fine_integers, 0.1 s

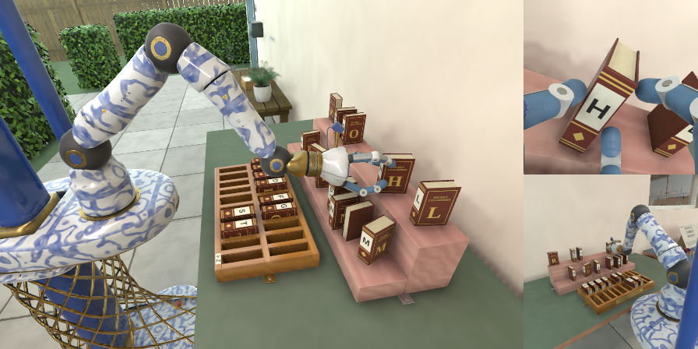R 763 -163 1070, 98 -16 -15, -16 -99 -2, 44, tips 0 -30 146, 26 15 147, -26 15 146. Base. Camera 430 -666 1430, 8 83 -55, 99 -14 -7
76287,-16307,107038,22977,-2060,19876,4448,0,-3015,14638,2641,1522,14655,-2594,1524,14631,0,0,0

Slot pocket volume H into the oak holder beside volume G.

76706,-16486,106812,22969,-2063,19879,3140,0,-2415,14638,2141,1222,14655,-2194,1224,14631,-4,-1,1
